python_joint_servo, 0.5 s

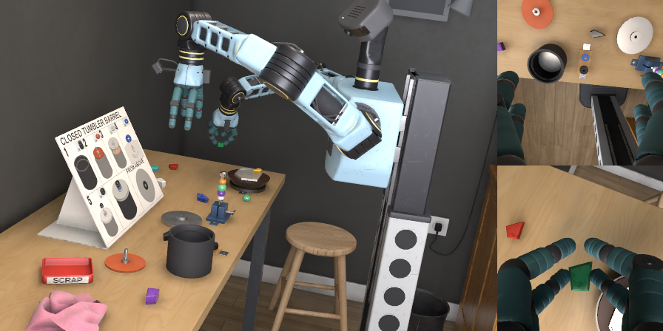R joints 99 68 -107 111 -120 93 27, 479 -409 142, 18 -50 -85, -95 -31 -2, 7, tips 19 -12 129, 19 12 129, -19 17 131, -19 -18 131. L joints 134 41 -115 89 -59 97 -48, 481 214 345, 0 0 -100, 0 -100 0, 112, tips 19 66 131, 19 -66 131, -19 -66 131, -19 66 131. Torso joints 642. Base. Camera 181 1751 719, 8 -95 -29, -99 -12 12
right.servo_j([1.720, 1.193, -1.866, 1.943, -2.089, 1.631, 0.466])
right.gripper.move(0.007)
right.move_thumb(0.019, -0.012, 0.129)
right.move_index(0.019, 0.012, 0.129)
right.move_middle(-0.019, 0.017, 0.131)
right.move_ring(-0.019, -0.018, 0.131)
left.servo_j([2.331, 0.720, -2.003, 1.546, -1.026, 1.693, -0.834])
left.gripper.move(0.112)
left.move_thumb(0.019, 0.066, 0.131)
left.move_index(0.019, -0.066, 0.131)
left.move_middle(-0.019, -0.066, 0.131)
left.move_ring(-0.019, 0.066, 0.131)
torso.move(0.642)
base.move(0.000, 0.000, 0.000)

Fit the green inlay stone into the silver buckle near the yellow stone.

right.servo_j([1.612, 1.135, -1.889, 2.060, -1.922, 1.822, 1.151])
right.move_thumb(0.019, -0.012, 0.130)
right.move_middle(-0.019, 0.011, 0.129)
right.move_ring(-0.019, -0.010, 0.129)
left.servo_j([2.332, 0.719, -2.002, 1.543, -1.025, 1.695, -0.836])
torso.move(0.640)
